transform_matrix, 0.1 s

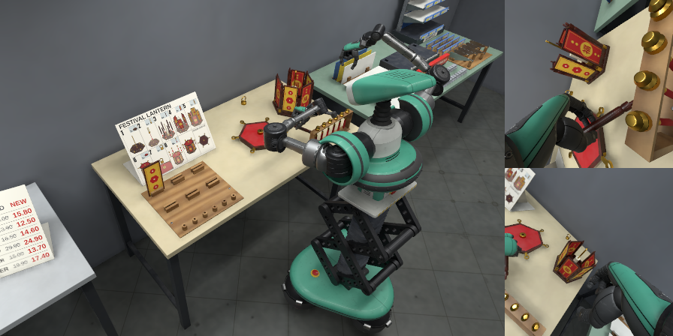R 502 -358 355, 0 1 -100, 98 21 0, 24, tips 15 18 124, 15 71 125, 6 43 74, -10 40 66, -21 39 59. L 517 -65 110, 22 34 -91, -85 53 0, 12, tips 15 -34 124, 23 -61 125, 6 -61 125, -10 -42 56, -22 -42 51. Base. Camera -528 1133 1323, 54 -47 -69, -64 -77 3
right matrix: -0.209 0.978 -0.003 0.502 0.978 0.209 0.006 -0.358 0.007 -0.001 -1.000 0.355; gripper: 0.024; thumb: 0.015 0.018 0.124; index: 0.015 0.071 0.125; middle: 0.006 0.043 0.074; ring: -0.010 0.040 0.066; little: -0.021 0.039 0.059
left matrix: -0.483 -0.849 0.216 0.517 -0.776 0.529 0.343 -0.065 -0.405 -0.003 -0.914 0.110; gripper: 0.012; thumb: 0.015 -0.034 0.124; index: 0.023 -0.061 0.125; middle: 0.006 -0.061 0.125; ring: -0.010 -0.042 0.056; little: -0.022 -0.042 0.051
base: 0.000 0.000 0.000

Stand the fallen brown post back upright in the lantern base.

right gripper: 0.022; thumb: 0.015 0.021 0.124; index: 0.015 0.070 0.125; little: -0.021 0.040 0.059
left matrix: -0.551 -0.771 0.319 0.523 -0.669 0.636 0.385 -0.067 -0.500 -0.001 -0.866 0.116; gripper: 0.000; thumb: 0.015 -0.044 0.121; index: 0.023 -0.056 0.124; middle: 0.006 -0.056 0.123; little: -0.021 -0.041 0.052
